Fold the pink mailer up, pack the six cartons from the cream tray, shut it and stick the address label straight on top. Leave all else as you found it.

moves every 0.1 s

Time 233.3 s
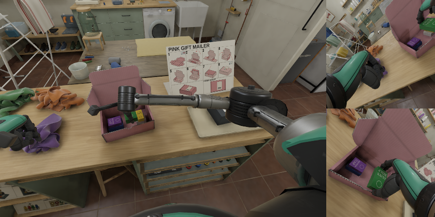C547 R462613351505599509466493594069t515505625i524589625m506589625r490543556l478542551e555566316 L401594306497599514518514403000t521456580i517453624m506456575r490460566l477461560e375534198 E481546

R491504509500499501500
hold
Rt503538494
hold
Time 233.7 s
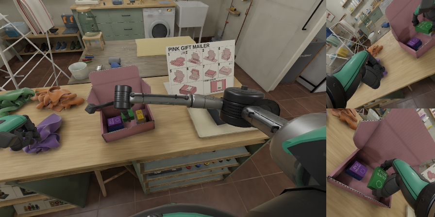C547 R460615353504600509465493593069t515505625i524589625m506589625r490543556l478542551e552566316 L401594306497599514518514403000t521456580i517453624m506456575r490460566l477461560e375534198 E481546

R498505504
R495515512500501500500
R494526515
R496533510500501500500
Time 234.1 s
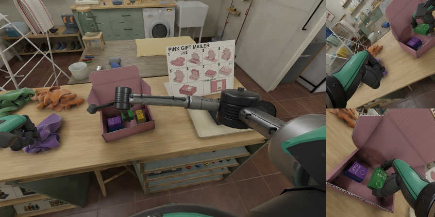C547 R459620357504600509466493594069t515505625i524589625m506589625r490543556l478542551e550568315 L401594306497599514518514403000t521456580i517453624m506456575r490460566l477461560e375534198 E481546

R499535504
R500534500e495510494
R500528500e496507495
R500520499e497505496
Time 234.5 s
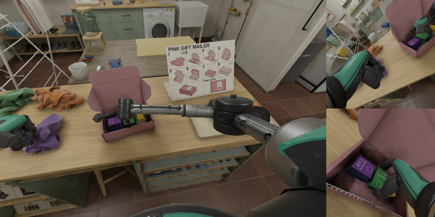C547 R458633358504600509466493594069t515505625i524589625m506589625r490543556l478542551e547572312 L401594306497599514518514403000t521456580i517453624m506456575r490460566l477461560e375534198 E481546

R501511500
hold
R500501500
hold
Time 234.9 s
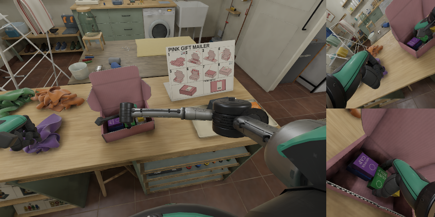C547 R458637358504600509466493594069t515505625i524589625m506589625r490543556l478542551e547573312 L401594306497599514518514403000t521456580i517453624m506456575r490460566l477461560e375534198 E481546

hold
Rt502529497i499486500m500486498
Rt501510500i500495500m500495500
Rt500499500i500501500m500501500
Rt500499500i500501500m500501500
Rt500499500i500502500m500502500
Rt500499500i500502500m500502500
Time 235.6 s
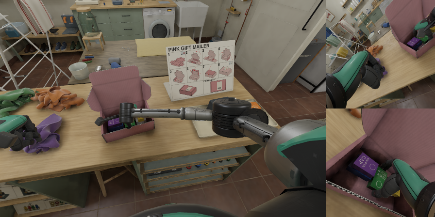C547 R458637358504600509466493594074t515502624i524591625m506591625r490543556l478542551e547573312 L401594306497599514518514403000t521456580i517453624m506456575r490460566l477461560e375535198 E481546

Rt500495500i500505500m500505500r500499501l500499501
Rt500495500i500505500m500505500r500497503
Rr500498506l501498505
Rt500499500l501499504
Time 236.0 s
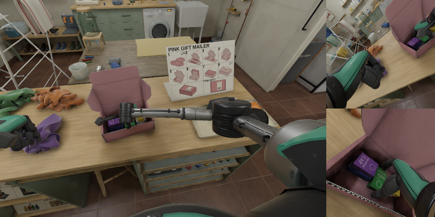C547 R458637358504600509466493594084t515497624i524596625m506596625r490540559l478540553e547573312 L401594306497599514518514403000t521456580i517453624m506456575r490460566l477461560e375534198 E481546

Rt500501500r500500503l501498504
Rr500500502l500499504
Rr500500502l500500504
Rr500500502
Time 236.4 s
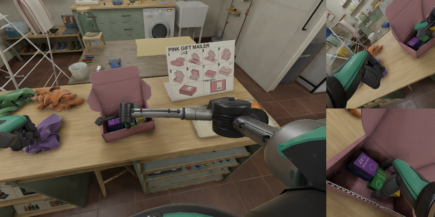C547 R458637358504600509466493594083t515498624i524596625m506596625r490540563l478539558e547573312 L401594306497599514518514403000t521456580i517453624m506456575r490460566l477461560e375534198 E481546

Rr500500502
Rr500500502
R500487500r500500502
R500465500
R502447497500501500500
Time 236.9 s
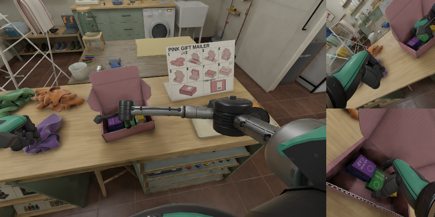C547 R458631358504600509466493594083t515498624i524596625m506596625r490540566l478539560e548572313 L401594306497599514518514403000t521456580i517453624m506456575r490460566l477461560e375534198 E481546

R507443491e513481511
R517451484500501500500e521484509
R531463478500502500500e534489504
R545478478499502500500e545494498
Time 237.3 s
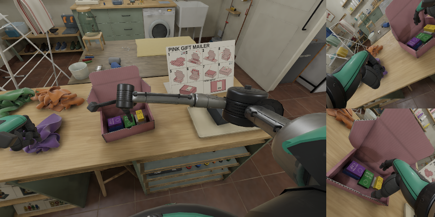C547 R464612352504599510468492594084t515498624i524596625m506596625r490540566l478539560e556566316 L401594306498599514518514403000t521456580i517453624m506456575r490460566l477461560e375534198 E481546

R554487485e553493494
R559495495499501500500e557491489
R560498505e557487486
R560499511499501500500
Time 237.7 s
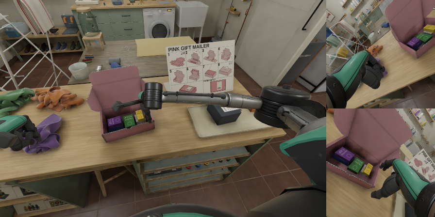C547 R486608349503599510470492595084t515498624i524596625m506596625r490540566l478539560e578562312 L401594306498599514518514403000t521456580i517453624m506456575r490460566l477461560e375534198 E481546

R559500514
R558499515499501500500
R558499516
R559499515500501500500
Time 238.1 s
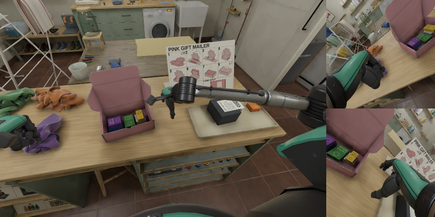C547 R509608355503600509471493595084t515498624i524596625m506596625r490540566l478539560e598555303 L401594306498599514518514403000t521456580i517453624m506456575r490460566l477461560e375534198 E481546

R558498515500501500500
R558498515
R558498515500501500500
R558499515
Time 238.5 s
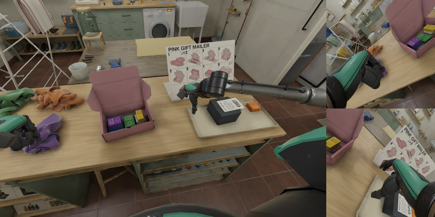C547 R533607361503600509472492596084t515498624i524596625m506596625r490540566l478539560e611545291 L401594306498599514518514403000t521456580i517453624m506456575r490460566l477461560e375534198 E481546

R558498516500502501500
R558499515
R558499515
R558499515500501500500
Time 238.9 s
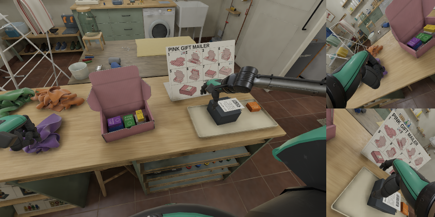C547 R556607367502600509473492596084t515498624i524596625m506596625r490540566l478539560e618536280 L401594306497599514518514403000t521456580i517453624m506456575r490460566l477461560e375534198 E481546

R558499515
R558499515499502500500
R558499516500502501500
R558500516500502501500
